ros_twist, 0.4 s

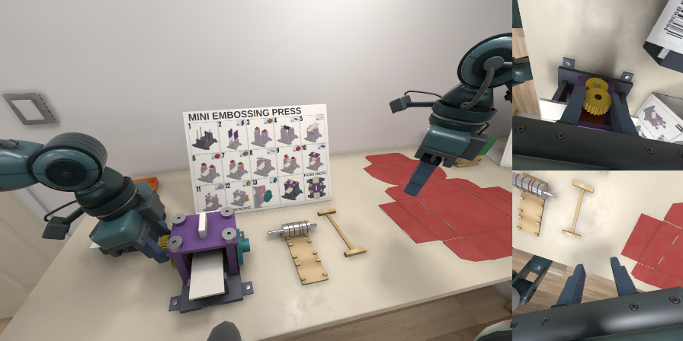R 360 -363 1074, 1 0 -100, 61 -79 1, 39. L 356 134 978, 2 -26 -96, 100 6 1, 37. Base. Head -8 35. Camera 116 -12 1306, 81 -11 -57, -14 -99 0

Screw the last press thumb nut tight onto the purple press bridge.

right_twist: {linear: {x: 0.000, y: 0.000, z: 0.000}, angular: {x: 0.00, y: 0.00, z: 0.00}}
right_gripper: {position: 0.039}
left_twist: {linear: {x: 0.001, y: -0.021, z: 0.000}, angular: {x: 0.00, y: 0.00, z: 0.00}}
left_gripper: {position: 0.000}
cmd_vel: {linear: {x: 0.000, y: 0.000}, angular: {z: 0.000}}
head: {pan: 0.00, tilt: 0.00}
